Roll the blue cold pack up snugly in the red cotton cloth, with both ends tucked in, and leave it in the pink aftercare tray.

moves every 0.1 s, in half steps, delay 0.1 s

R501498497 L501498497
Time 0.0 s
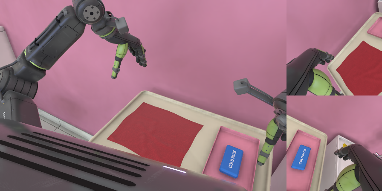C535 R580593331500600499574501567096t515488623i521606624m504606625r487607622l472604602e597564249 L492572390500600500426501433096t515512623i521394624m504394625r487393622l472396602e417572363

B500503503
B500512509
B499524518
L491500504 B499536527
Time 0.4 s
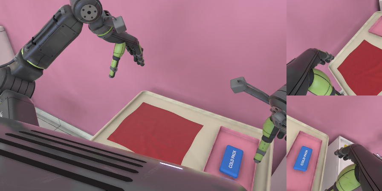C535 R578593334499600499573501569096t515488623i521606624m504606625r487607622l472604602e596564251 L489571392500600501427500432096t515512623i521394624m504394625r487393622l472396602e415572364

B498545535
B498552540
B497554542
B497554541
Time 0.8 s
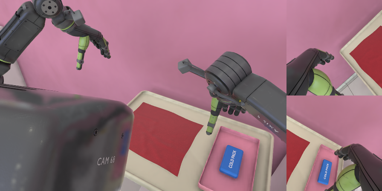C535 R552593359500600499565501576096t515488623i521606624m504606625r487607622l472604602e582564275 L457572407500600500435500424096t515512623i521394624m504394625r487393622l472396602e390572369

B497551540
B498546536
R504498494 B499539531
B499529522
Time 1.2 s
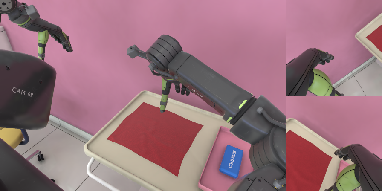C535 R523593381500600499555501583096t515488623i521606624m504606625r487607622l472604602e562564302 L423572417500600500444501417096t515512623i521394624m504394625r487393622l472396602e360572372

B499517513
hold
hold
hold
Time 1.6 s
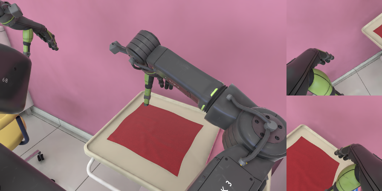C535 R514593386500600499553501585096t515488623i521606624m504606625r487607622l472604602e553564311 L413571419500600500447501415096t515512623i521394624m504394625r487393622l472396602e349572372

hold
hold
hold
hold
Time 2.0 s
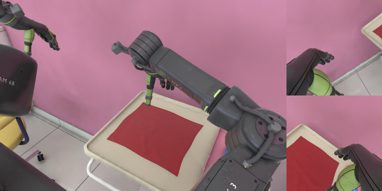C535 R514593386500600499553501585096t515488623i521606624m504606625r487607622l472604602e553564311 L413572419500600500447500415096t515512623i521394624m504394625r487393622l472396602e349572372

hold
hold
hold
hold
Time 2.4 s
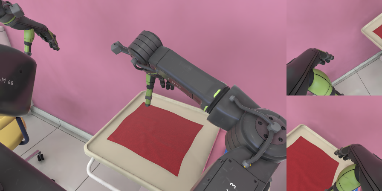C535 R514593386500600499553501585096t515488623i521606624m504606625r487607622l472604602e553564311 L413571419500600500447500415096t515512623i521394624m504394625r487393622l472396602e349572372

R498500496
R496502495500500504500
R491506495498500510500
R487508495496500515500e500500500
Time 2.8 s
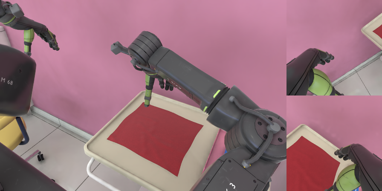C535 R513594386498600499553502585096t515488623i521606624m504606625r487607622l472604602e553565311 L413572419500600500447500415096t515512623i521394624m504394625r487393622l472396602e349572372

R481512493495500518500e502502499
R476514491493500523500e504506498
R470516488493502528500e505510497
R465514488491504533500e505512497
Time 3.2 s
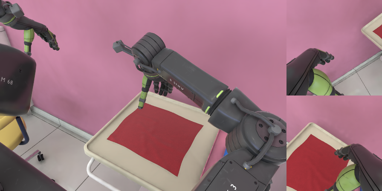C535 R508597385483598494552514584096t515488623i521606624m504606625r487607622l472604602e554566311 L413572419500600500447500415096t515512623i521394624m504394625r487393622l472396602e349572372

R460514486489504538500e505514497
R457512485488504541500e507516497
R452508483487506546500e507516497
R449500482484510550500e507518497
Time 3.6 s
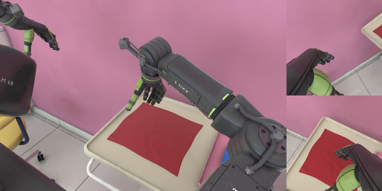C535 R498600382456589488547535581096t515488623i521606624m504606625r487607622l472604602e555569310 L413571419500600500447500415096t515512623i521394624m504394625r487393622l472396602e349572372

R447494481481512553500e508516494
R448486483481514558500e510520493
R448476485476516562500e510524493
R454466487473518564500e508520494
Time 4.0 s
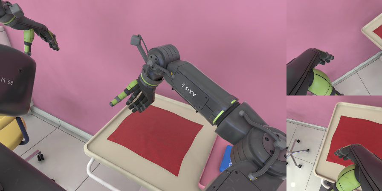C535 R485597378422560483534563569096t515488623i521606624m504606625r487607622l472604602e557572309 L413571419500600500447500415096t515512623i521394624m504394625r487393622l472396602e349572372

R460456490469520566500e509520491
R466446494466524569500e512526488
R477438502461526572500e509526491
R490430511458526575500e510528489
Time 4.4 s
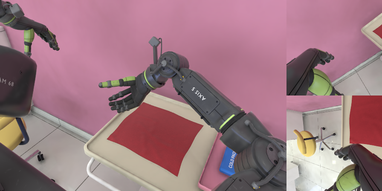C535 R475585377401511490505588547096t515488623i521606624m504606625r487607622l472604602e560577306 L413572419500600500447500415096t515512623i521394624m504394625r487393622l472396602e349572372

R505424520455528577500e509528487
R520424528451528579500e510526489
R538424537448528578500e509526487
R554430548447528579500e506526490
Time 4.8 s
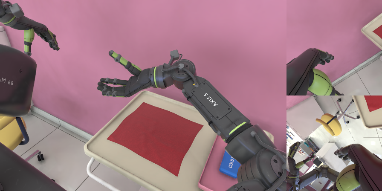C535 R478567384412456517459589518096t515488623i521606624m504606625r487607622l472604602e562583304 L413571419500600500447500415096t515512623i521394624m504394625r487393622l472396602e349572372

R571438557444528582500e507524488
R587448563442530583500e506528488
R601464567442530583500e506524488
R610480567442528583500e504524489
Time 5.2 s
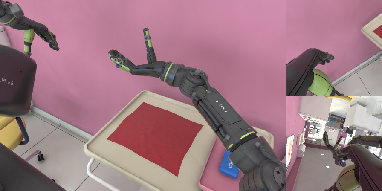C535 R496554399457431558415553500096t515488623i521606624m504606625r487607622l472604602e563588301 L413571419500600500447501415096t515512623i521394624m504394625r487393622l472396602e349572372

R616504567438526585500e503522492
R617524560438524585500e504520489
R614546554437524581500e502524490
R607566544436522579500e502522490
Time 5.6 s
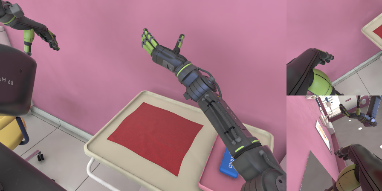C535 R523558415509456589400494508096t515488623i521606624m504606625r487607622l472604602e564592299 L413572419500600500447500415096t515512623i521394624m504394625r487393622l472396602e349572372

R601584532435522577500
R594602517432522572500
R587612501432520566500e507512483
R580614482432520557500e508512480
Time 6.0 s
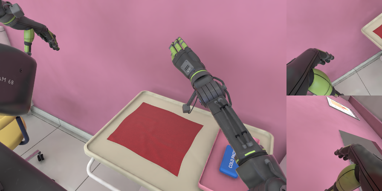C535 R545580422533517593420453537096t515488623i521606624m504606625r487607622l472604602e565595296 L413572419500600500447500415096t515512623i521394624m504394625r487393622l472396602e349572372

R571612462432516543500e509510478
R565598445437512530500e512502474
R556586431440506522500e513498472
R549572421444502513500e513496472
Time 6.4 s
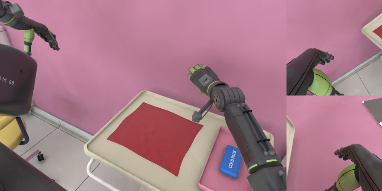C535 R560605412530567568440458568096t515488623i521606624m504606625r487607622l472604602e568597291 L413571419500600500447500415096t515512623i521394624m504394625r487393622l472396602e349572372

R542558416451496508500e513494472
R538548411454492506500e512494474
R533536411457488507500
R526526410461486507500
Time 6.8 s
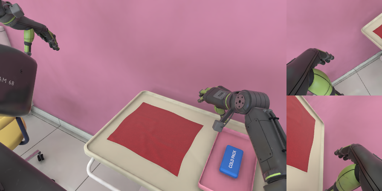C535 R568619393523589540439481577096t515488623i521606624m504606625r487607622l472604602e571596285 L413572419500600500447500415096t515512623i521394624m504394625r487393622l472396602e349572372

R521518413465484506500
R517512414469482506500
R512504419475480508500
R510500424477480508500
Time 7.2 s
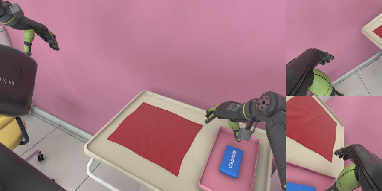C535 R572623373515597520430496571096t515488623i521606624m504606625r487607622l472604602e573594278 L413571419500600500447500415096t515512623i521394624m504394625r487393622l472396602e349572372

R507496430479482508500
R505494436484482508500
R504492443486484509500
R505492449488486508500
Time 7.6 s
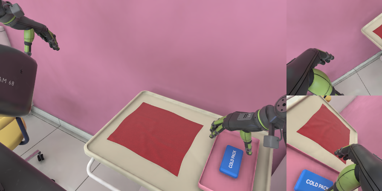C535 R573622358506599508421500561096t515488623i521606624m504606625r487607622l472604602e574593274 L413571419500600500447500415096t515512623i521394624m504394625r487393622l472396602e349572372

R502490457490486507500
R501492464492488506500
R501492471493492503500
R500494478496494502500
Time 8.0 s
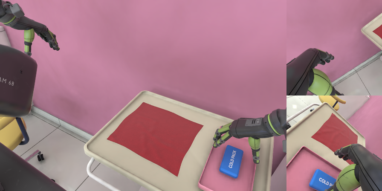C535 R573621350501600502415500553096t515488623i521606624m504606625r487607622l472604602e575592271 L413571419500600500447500415096t515512623i521394624m504394625r487393622l472396602e349572372

R500496487498496501500
R501498493
hold
hold
hold
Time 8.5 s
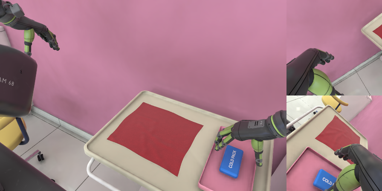C535 R574621347500600500414500551096t515488623i521606624m504606625r487607622l472604602e575592270 L413571419500600500447500415096t515512623i521394624m504394625r487393622l472396602e349572372

hold
hold
R498496496
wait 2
R501502502t500501500i500499500m500499500r500499500l500499500
R515520522501500502500t500512501i500488501m500488500r500488500l500491505
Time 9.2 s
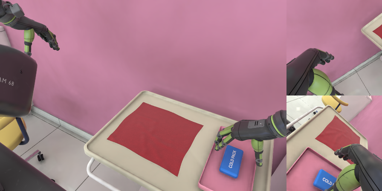C535 R574620347501600500414500551096t515488623i521606624m504606625r487607622l472604602e575592270 L413571419500600500447500415096t515512623i521394624m504394625r487393622l472396602e349572372

R528542544t500511501i500492501l500492504
R533554551i500494501m500495500r500495500
R528552544500498500500i500499500m500500499r500497500l501497501
R518546529t500507501i500495500m500498500
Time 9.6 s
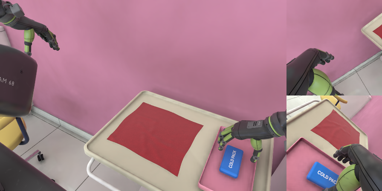C535 R579630356499600500414499551082t515499624i521596626m504596625r488597622l473594608e573594279 L413572419500600500447500415096t515512623i521394624m504394625r487393622l472396602e349572372

R510536515t500501500i500497500
R504520505t500506500i500499500l499503499
R502506499t500498500m500499500
hold
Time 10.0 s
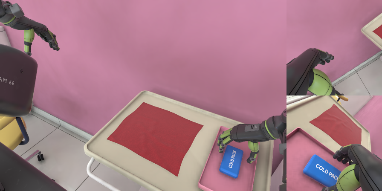C535 R581636360499600500413499550075t515504624i521593626m504594625r488594622l473593608e570596286 L413571419500600500447500415096t515512623i521394624m504394625r487393622l472396602e349572372

hold
R499502498
R496518502500502500500t500499500
R493532503
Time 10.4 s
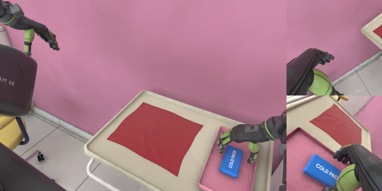C535 R581637360500600500414500550078t515501625i521593626m504594625r488594622l472595607e570596286 L413571419500600500447500415096t515512623i521394624m504394625r487393622l472396602e349572372

R494532501
R497524499
R499512498
R499506498
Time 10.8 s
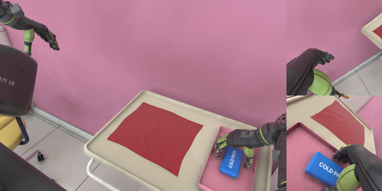C535 R580644360499600500414500551078t515500625i521593626m504594625r488594622l472595607e570599286 L413571419500600500447500415096t515512623i521394624m504394625r487393622l472396602e349572372

R501502497
R501502497
R499502498
R499504498
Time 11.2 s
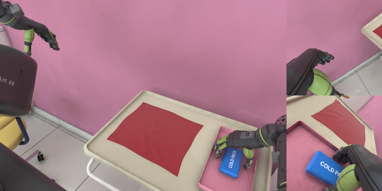C535 R580645360500600500414500551078t515500625i521593626m504594625r488594622l472595607e569600286 L413571419500600500447500415096t515512623i521394624m504394625r487393622l472396602e349572372

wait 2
Rt500502500i500499500m500499500
R499500498t500507500i500497500m500497500
R499502498t500510500i500495500
hold
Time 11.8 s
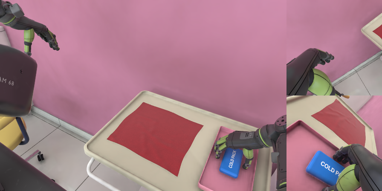C535 R580645360499600500414499551074t515503625i521591626m504592625r488594622l472595607e569600286 L413571419500600500447500415096t515512623i521394624m504394625r487393622l472396602e349572372

Rt500504500i500499500
Rt501500500i500502500m500501500
Rt500498500
Rt500497500i500503500
R501504497t500497500
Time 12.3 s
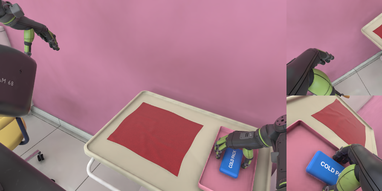C535 R580645360500600500414500551071t515506625i521591626m504592625r488594622l472595607e569600286 L413572419500600500447500415096t515512623i521394624m504394625r487393622l472396602e349572372

R501502497t500502500i500496500m500496500r500489500l500491502
R503496496500502500500t500507500i500493500m500494500
R504490498t501513500i500491500m500493500l500493501
Rt501514499i500492500m500494500r500497500l500497500
R499492498t500513499i500492500m500494500r500498500l500496500
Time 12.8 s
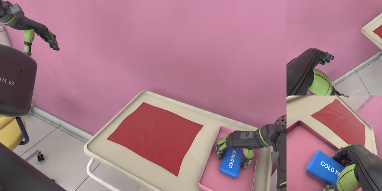C535 R581645360500600500414500552060t515511625i521585626m504586625r488584622l472586609e569600286 L413572419500600500447500415096t515512623i521394624m504394625r487393622l472396602e349572372

Ri500491500m500494500l500495500
Rt500512498i500490499r500497500l500496500
Rm500495499l500497500
Rt500513498i500492499
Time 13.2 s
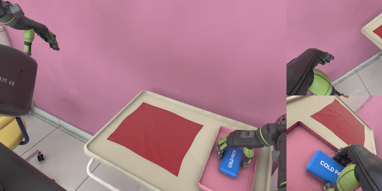C535 R581644360500600500414500552056t516513625i521583626m504583625r488584622l472580609e569600286 L413571419500600500447500415096t515512623i521394624m504394625r487393622l472396602e349572372

Rt500514499
hold
hold
R499468498
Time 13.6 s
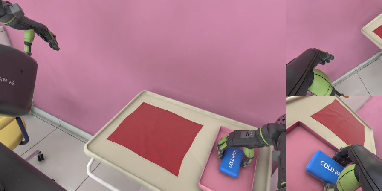C535 R581644360500600500414500552055t516512625i521582625m504583625r487583622l472579609e569600286 L413571419500600500447500415096t515512623i521394624m504394625r487393622l472396602e349572372

R495440503
R470434516
R442450532
R421470544500502500500
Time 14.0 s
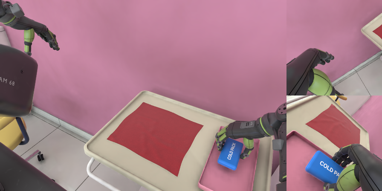C535 R576634363500600500414500552055t515512625i521583625m504583625r487583622l472579609e570597286 L413571419500600500447500415096t515512623i521394624m504394625r487393622l472396602e349572372

R417490548e489502523
R415500549500502500500
R415498549
R416500547500502500500
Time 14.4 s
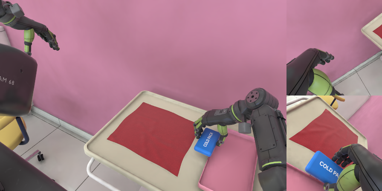C535 R558632374500600500415500553055t515512625i521583625m504583625r487582622l472579609e568597292 L413571419500600500447500415096t515512623i521394624m504394625r487393622l472396602e349572372

R419504545
R435516535
R452528525
R476536514503502501500
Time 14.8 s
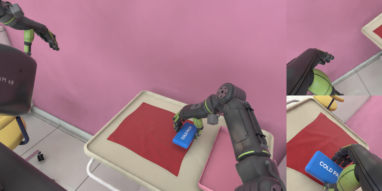C535 R543635383500600499415501553055t515512625i521583625m504583625r487582622l472579609e563599300 L413572419500600500447500415096t515512623i521394624m504394625r487393622l472396602e349572372

R495534503e498512501
R503520496
hold
hold
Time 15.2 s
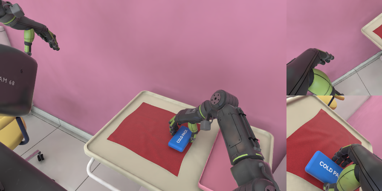C535 R541641384500600500416500554055t515512625i521583625m504583625r487582622l472579609e562602300 L413571419500600500447500415096t515512623i521394624m504394625r487393622l472396602e349572372

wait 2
R501498497
hold
R503498496
hold
R501496497
hold
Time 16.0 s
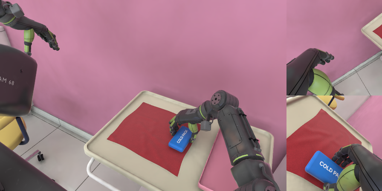C535 R541641384500600500416500554055t515512625i521583625m504583625r487582622l472579609e562602300 L413572419500600500447500415096t515512623i521394624m504394625r487393622l472396602e349572372

R499498498500498500500
R496506502500494500500
R495514503500488500500
R495516503
R498512501
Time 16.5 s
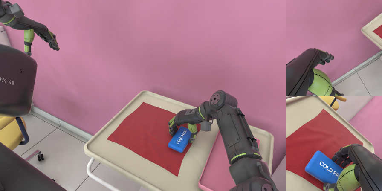C535 R540643385500600500413500550055t515512625i521583625m504583625r487582622l472579609e560603302 L413572419500600500447500415096t515512623i521394624m504394625r487393622l472396602e349572372

hold
hold
hold
Rt500511499i499494500m500497500
Rt500504500i500498500m500499500r500499500
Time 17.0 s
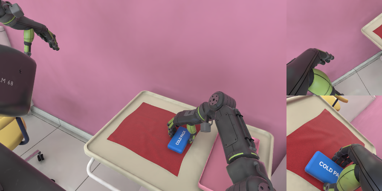C535 R540644385500600500413500549055t515512625i521583625m504583625r487582622l472579609e560603302 L413572419500600500447500415096t515512623i521394624m504394625r487393622l472396602e349572372

Rt500499500i500501500m500501500r500501500l500501500
R501502497t500497500i500503500m500503500r500504500l500504500
Rt500495500i500505500m500505500r500506500l500505500
Rt500490500i500509500m500509500r500508500l500513499
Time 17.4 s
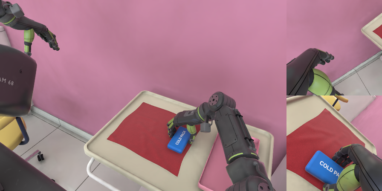C535 R540644385500600500413500549060t515510625i521585625m504585625r487585622l472581609e560603302 L413572419500600500447500415096t515512623i521394624m504394625r487393622l472396602e349572372

Rt500493500i500506500m500506500
hold
R501492497500502500500t500506500i500494500m500493501r500494500l501493501 L505500497t500495501i500505501m500506500r500506500l500504502
R501468497500514500500t500511500i500488500m500488501r500489500l500488501 L529514504t500489501i500512501m500512500r500512500l500509505
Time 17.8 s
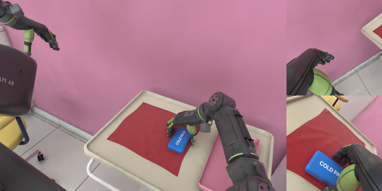C535 R540644385500600500413500549074t515502625i521592625m504591625r487591622l472591608e560603302 L413572419500600500447501415096t515512623i521395624m504394625r487393622l472396602e349572372

R504442500500530500500t500511500i500488500m500488500r500489500l500489500 L553532510t500487501i500514501m500512500r500512500
R511446508500536500500t500510500i500489500m500488500r500488500 L573544514t500487500i500511500m500512500r500512500l501506503
R517464516500538500500t500509500i500490500m500495500r500495500l500494499 L582548519t500488500i500511500m500512500r500512500l501509503
R517482516500538500500t500508500i500495500m500495500r500495500 L586552519t500488500i500511500m500512500r500512500l501510502
